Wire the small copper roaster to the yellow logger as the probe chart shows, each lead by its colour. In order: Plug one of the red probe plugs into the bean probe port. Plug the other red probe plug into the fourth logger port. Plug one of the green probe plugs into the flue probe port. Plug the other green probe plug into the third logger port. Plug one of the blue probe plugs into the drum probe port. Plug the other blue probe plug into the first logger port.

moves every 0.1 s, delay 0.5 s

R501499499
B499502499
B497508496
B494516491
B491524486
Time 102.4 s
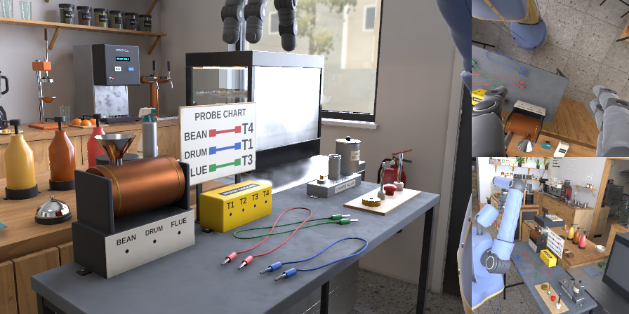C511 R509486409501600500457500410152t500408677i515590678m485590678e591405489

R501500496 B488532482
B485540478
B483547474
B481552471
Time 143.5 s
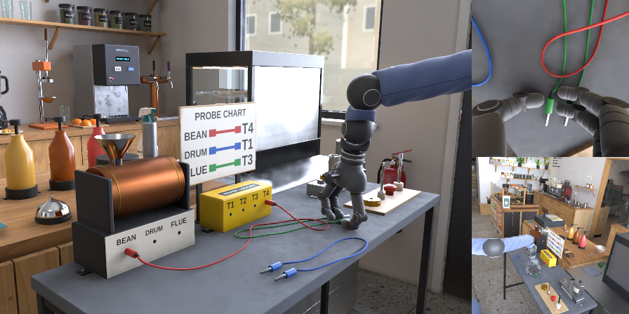C511 R571598529493599514458484590020t500478658i515521660m485521660e679484504

Rt500502499i500497498m500498499
Rt500509495i500491495m500492495
Rt500514492i500487493m500488493
Rt500511494i500489495m500490495
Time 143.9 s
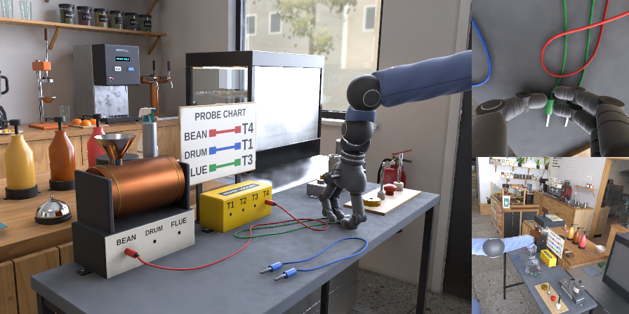C511 R571599529493599514458484590009t500483658i515515660m485515660e679484504

Ri500492496
Rt500508496m500492497
Rt500509495m500491497
R503497493t500513492i500489493m500488494
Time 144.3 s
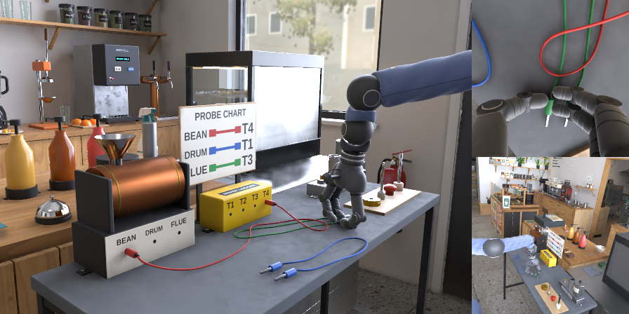C511 R571599529493599514458484590005t500485657i515512660m485513659e679484504

R506493486t500514492m500487494
R509487476500497500500i500488494
R510481467500493499500i500488493e514491494
R504475460499487499500t500514491m500486493e508487493
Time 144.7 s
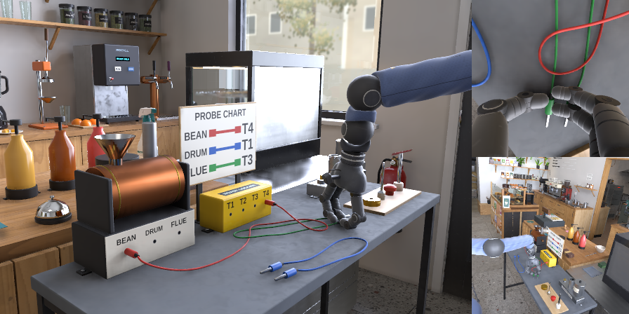C511 R571599529493599514458484589004t500485658i515511660m485513659e679484504

R494469458498481498500t500515491i500488493e501484494
R478469463498475498500e485482497
R465473469498472497500e470480499
R457481473499471497500e461482500
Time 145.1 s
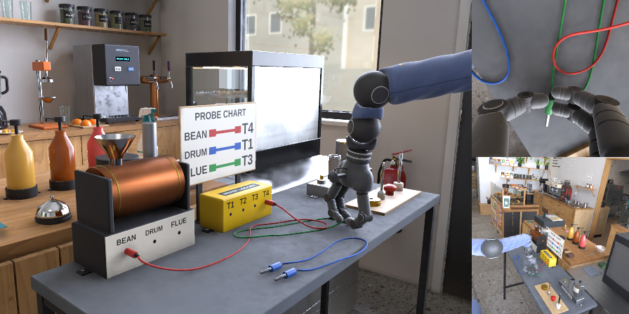C511 R573596522493599514456484588004t500486658i515511660m485513660e683484503

R457488474499471498500e459487500
R458493474499471498500e459490500
R459496475499470498500e458491499
R460499475500470498500e457493498
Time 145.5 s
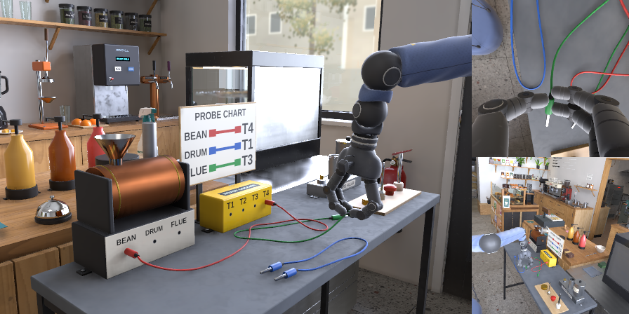C511 R568584506491599510431486571003t500486658i515511660m485513660e682476500

R460499476500471498500e457493497
R461499476500471498500e457493495
R461498476500471498500e456493493
R460498475501471499500e455493491
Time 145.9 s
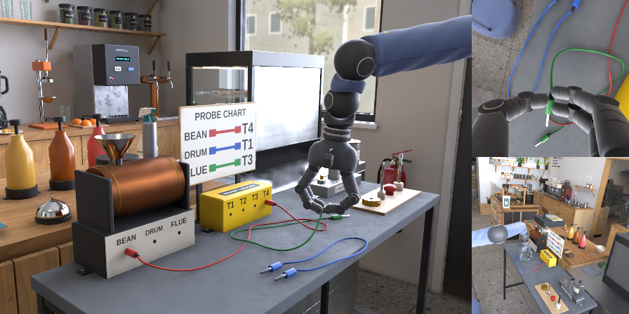C511 R550580496492600505407490537003t500486658i515511660m485513660e664469500

R460498475501471499500e454493489
R458499474502471499500e451493486
R455500472502471499500e449494484
R454502471502472499500e448497482
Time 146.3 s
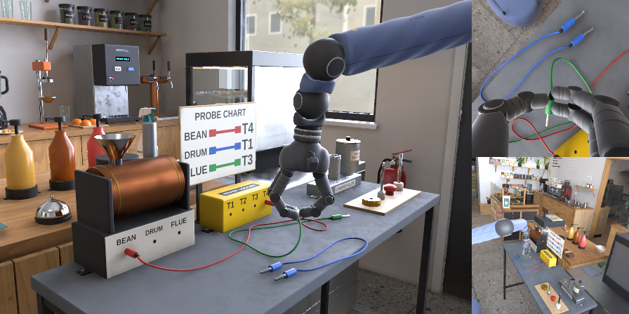C511 R533580487494600501400494494003t500486658i515511660m485513660e645464498

R454505471502473499500e448499480
R457511474502477500500e452504482
R462514478501483500500e459507485
R474516487501490500500
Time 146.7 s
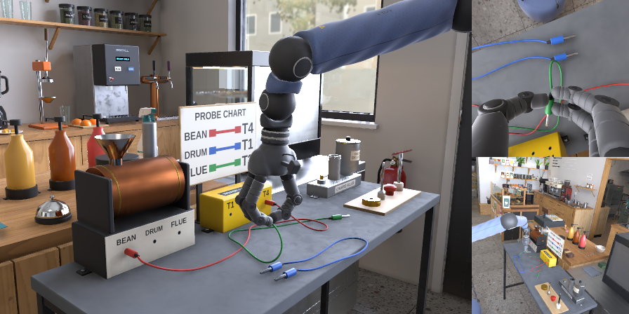C511 R513580476496600501415497448003t500486658i515511660m485513660e618459491

R483515494501495501500
R491511499500498501500
R497505499500499501500
hold
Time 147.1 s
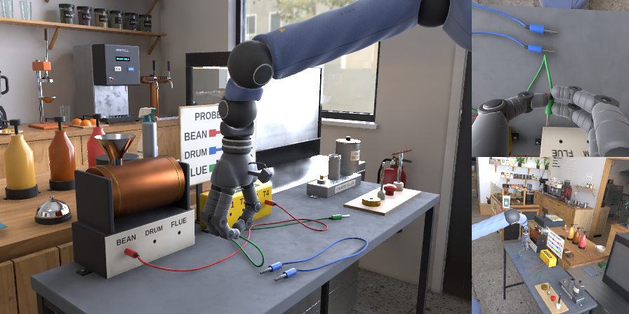C511 R496584467498600502435500424003t500486658i515511660m485513660e601458485

hold
R499498499
hold
R500499499
